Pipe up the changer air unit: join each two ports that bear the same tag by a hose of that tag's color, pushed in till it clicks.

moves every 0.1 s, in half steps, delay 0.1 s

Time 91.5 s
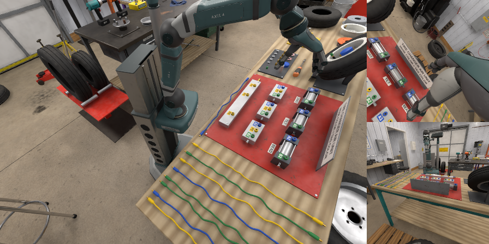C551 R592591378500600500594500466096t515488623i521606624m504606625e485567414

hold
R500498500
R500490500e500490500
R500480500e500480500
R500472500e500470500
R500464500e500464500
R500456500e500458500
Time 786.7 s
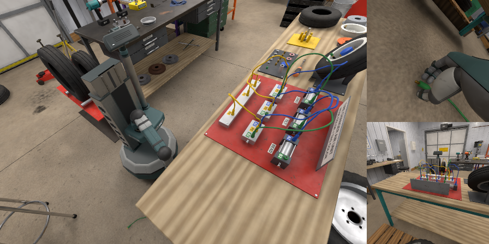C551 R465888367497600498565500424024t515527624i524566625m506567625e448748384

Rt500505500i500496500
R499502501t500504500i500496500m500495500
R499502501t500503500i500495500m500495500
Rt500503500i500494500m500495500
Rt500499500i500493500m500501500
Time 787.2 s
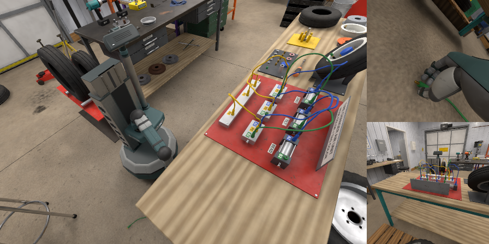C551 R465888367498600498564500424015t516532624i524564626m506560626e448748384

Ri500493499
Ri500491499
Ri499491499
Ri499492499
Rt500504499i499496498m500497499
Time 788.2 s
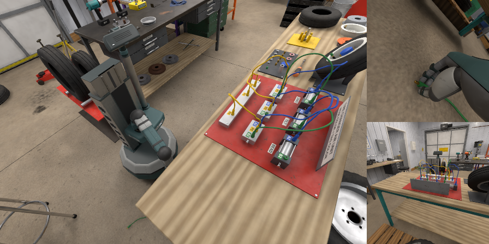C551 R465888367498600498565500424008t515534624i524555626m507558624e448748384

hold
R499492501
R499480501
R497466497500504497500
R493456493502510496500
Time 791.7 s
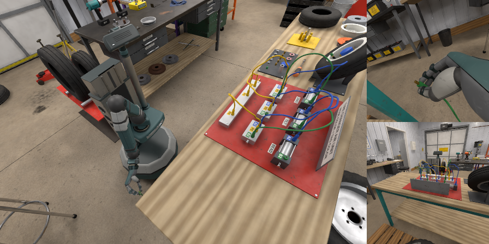C551 R410752325560546435424507435008t516534624i525555626m507558625e398648412

R485394489500504497500
R485396489499504499500
R483394491499504499500
R485398492501504499500
R486402491501504499500
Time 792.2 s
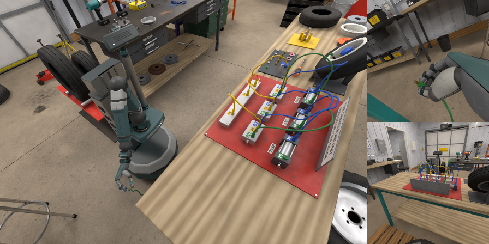C551 R406725323559544432422508438007t516534624i525555626m507558625e397640439

R488414492
R489436494499502499500
R493456495499502499500
R496478496
R499492499
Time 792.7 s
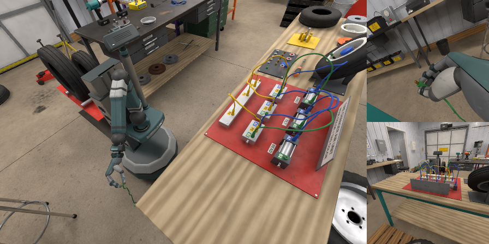C551 R403705321557544431420510440007t516534624i525555626m507558625e397639453

hold
hold
hold
hold
Ri498493497
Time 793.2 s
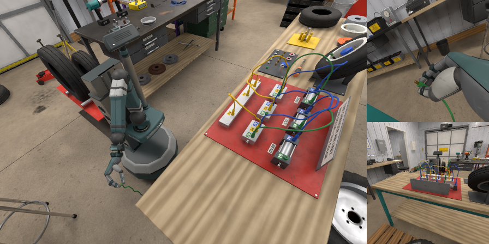C551 R403704321557544431420509440007t516534624i525555626m507558625e397639453

hold
hold
hold
hold
hold
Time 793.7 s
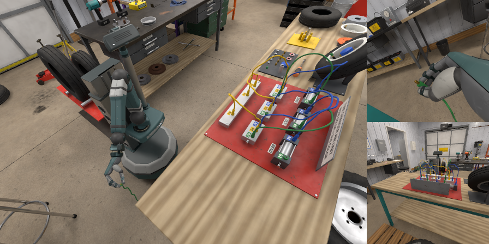C551 R403704321557544431420509440008t516534624i524555626m507558625e397639453

hold
hold
hold
hold
hold
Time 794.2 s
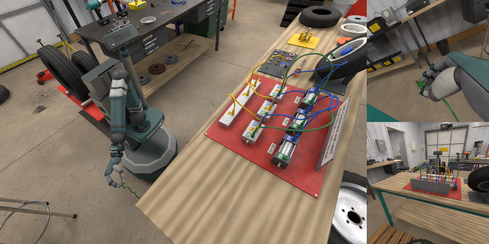C551 R403704321557544431420509440008t516534624i524555626m507558625e397639453

hold
hold
hold
hold
hold
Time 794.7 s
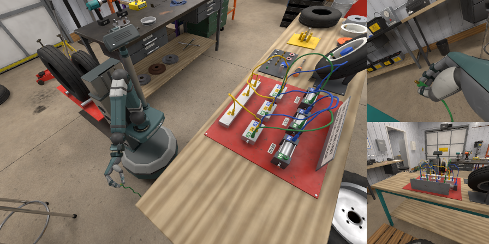C551 R403704321557544431420509440008t516534624i524555626m507558625e397639453

R500496500
R500490500e500492500
R500484500e500482500
R500478500e500476500
R500472500e500470500
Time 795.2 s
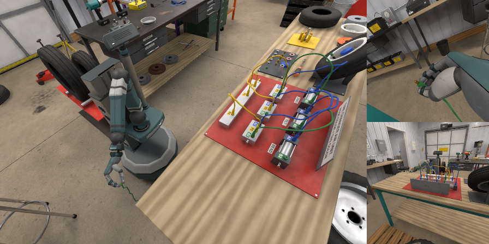C551 R403702321557544431420509440008t516534624i524555626m507558625e397637453

R500464500e500464500
R500460500e500458500
R499454501e500458503
R500448500e500458506
R500450500e500458503
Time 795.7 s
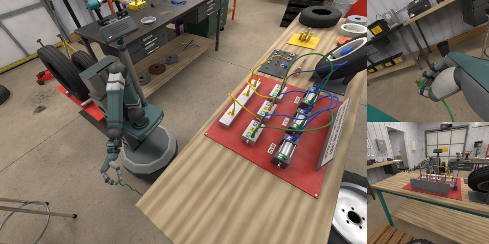C551 R403692321557544431420509440008t516534624i524555626m507558625e397628453

R500454500e500456500
R500456500e500456500
R500456500e500458500
R500458500e500458500
R500458500e500458500
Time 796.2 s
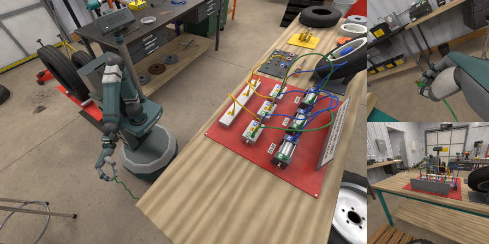C551 R403680321557544431420509440008t516534624i524555626m507558625e397617454

R500460500e500458500
R500458500e500458500
R500458500t501515495i498494498e500458500
R500458500e500458500
R500458500e500458500
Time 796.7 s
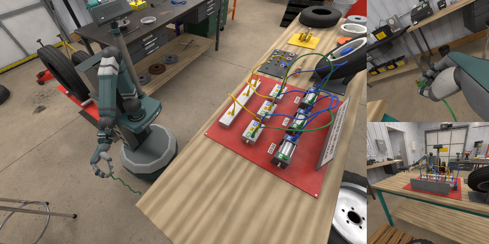C551 R403669321557544431420509440008t516534624i524555626m507558625e397605454

R500458500e500458500
R500458500e500458500
R500460500e500458500
R500460500e500458500
R500460500e500458500
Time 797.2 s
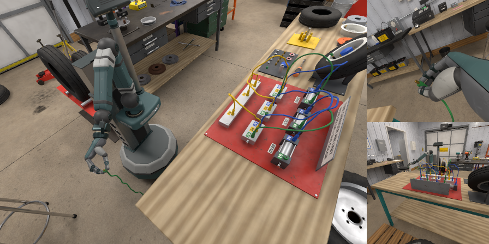C551 R403658321557544431420509440007t516534624i524556626m507558625e397594454

R500456500e500458500
R500456500e500458500
R500456500e500458500
R500460500e500458500
R500460500e500458500
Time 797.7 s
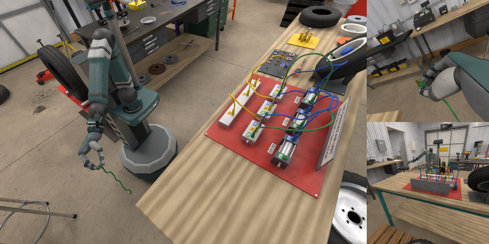C551 R403646321557544431420509440007t516534624i524556626m507558625e397583454

R500458500e500458500
R500458500e500458500
R500456500e500458500
R500456500e500458500
R500458500e500458500
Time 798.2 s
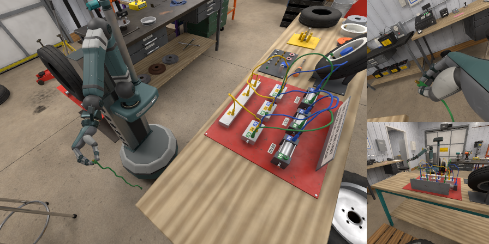C551 R403635321557544431420509440007t516534624i524556626m507558625e397572454

R500460500e500458500
R500460500e500458500
R500456500e500458500
R500458500e500458500
R500458500e500458500
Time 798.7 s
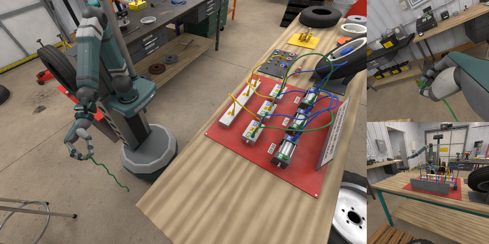C551 R403624321557544431420509440007t516534624i524556626m507558625e397561454

R500458500e500458500
R500456500e500458500
R500456500e500458500
R500460500e500458500
R500462500e500458497
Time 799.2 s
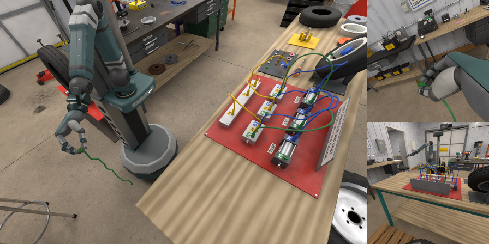C551 R403613321557544431420509440007t516534624i524556626m507558625e397550454

R500466500e500456494
R500472500e500460494
R500480500e500474497
R500486500e500486500
hold
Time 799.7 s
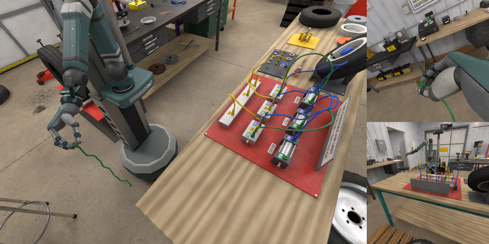C551 R403605321557544431420509440007t516534624i524556626m507558625e397540453

hold
hold
hold
hold
hold
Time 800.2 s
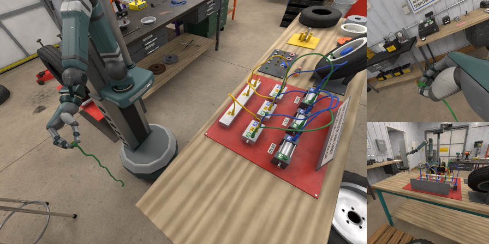C551 R403604321557544431420509440007t516534624i524556626m507558625e397539453

hold
hold
B507500500
B521500500
R503500497 B537500500
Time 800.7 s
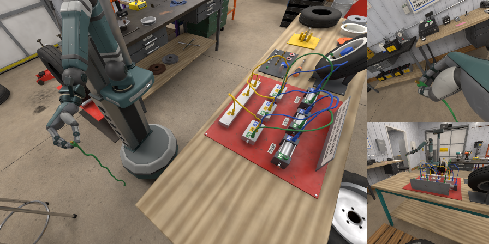C551 R404604321557544431420509440007t516534624i524556626m507558625e398539453

B549500500
B553500500
B548500500
B537500500
B522500500
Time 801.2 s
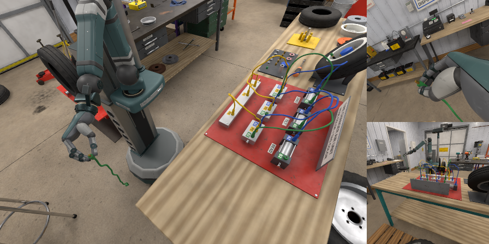C551 R424604308557544431420509440007t516534624i524556626m507558625e418539440

hold
hold
hold
hold
hold
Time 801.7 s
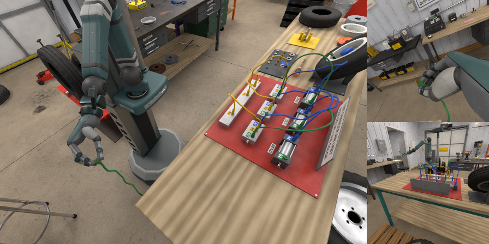C551 R428604305557544431420509440007t516534624i524556626m507558625e422539437

hold
hold
hold
hold
hold
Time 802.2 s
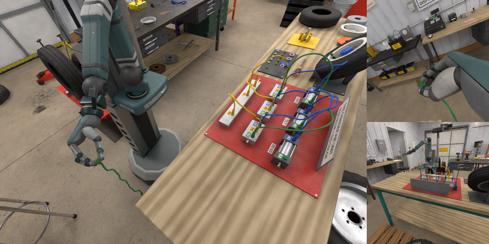C551 R428604305557544431420509440007t516534624i524556626m507558625e422539437

hold
hold
R519510509501494501500
R541520522506490503500
R564532534508484503500t500515495m499494498
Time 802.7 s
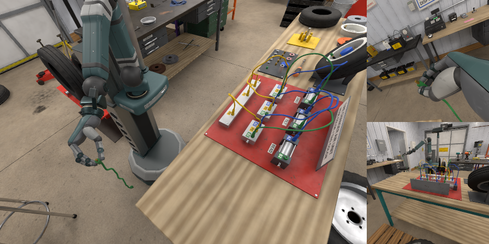C551 R430605306558544432421509439007t516534624i524556626m507558625e422539437

R580540540510478505500
R590544537508476506500
R595546530508474506500
R598550521508474506500
R600552512505474506500
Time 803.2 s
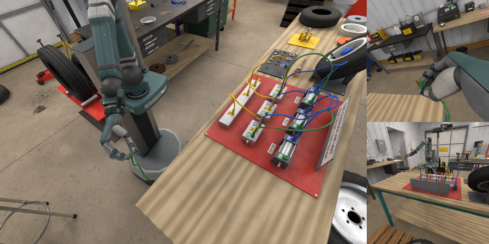C551 R450615315567552447433511426007t515535624i524556626m506558625e422539438

R602552502501474504500
R602552493500476503500
R603552485498476504500
R600550476500478506500
R598548470500478506500
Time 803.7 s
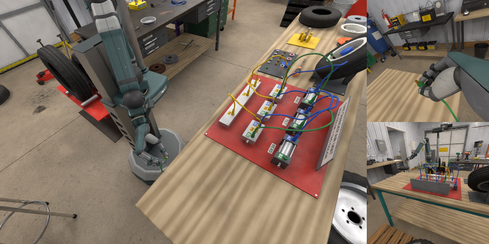C551 R475629315574556463450509414007t515535624i524556626m506558625e427540421

R598546465498480507500
R598544459498480507500
R597544455500482508500
R593542450500484508500
R591542449500484508500
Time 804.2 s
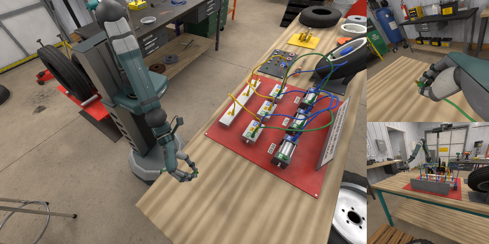C551 R500642306575561477466506406007t515535624i524556626m506558625e440547401

R590542447498484510500
R587542447498484510500
R582540450498486510500
R574538454498488510500
R567536458497488508500
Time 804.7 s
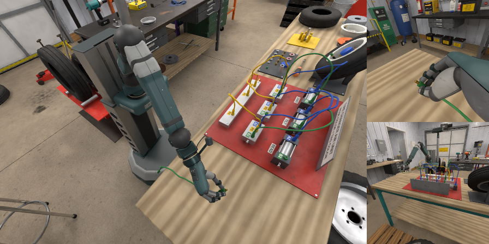C551 R523653293572568486479503402007t515535624i524556626m506558625e453561385

R560534459497490508500t502514495i499492497m499493496
R558534460497490508500
R558532460497490508500
R557534462495488510500m500495498
R556534460497488511500
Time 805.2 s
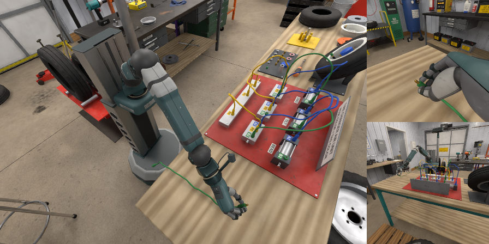C551 R539662283567574492489500401007t516534624i525556626m505557624e463576376

R551532464497490508500
R545528469498492507500
R535520476497494506500
R522514483497496503500
R510508491499498501500
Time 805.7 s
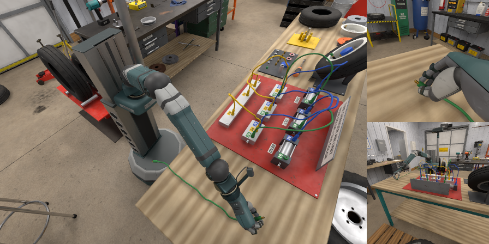C551 R552670275561579496498497400007t516535624i525556626m506557624e470594369

hold
hold
hold
hold
hold
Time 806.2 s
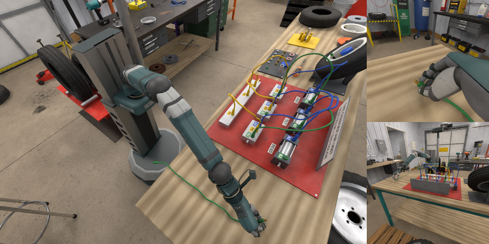C551 R553671273560580496499497400007t516535624i525556626m506557624e471597369

hold
R504502496497496506500
R508504490497490511500
R509506489495488515500
R508504488495488513500t500511496i499494498m500496498
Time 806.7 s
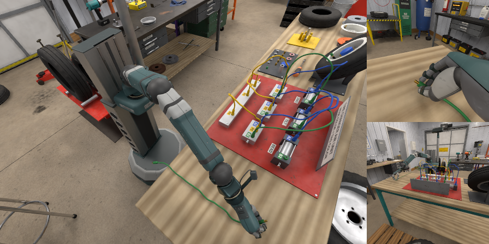C551 R554672273557582497502495400007t516535624i525556626m506557624e471599368

R505502493497492508500t500504499i500498499m500499499
Rt500499500i500501500m500501500
Rt500492501i500510500m500507501
Rt500489501i500515500m500511501
Rt500491501i499511500m500509501
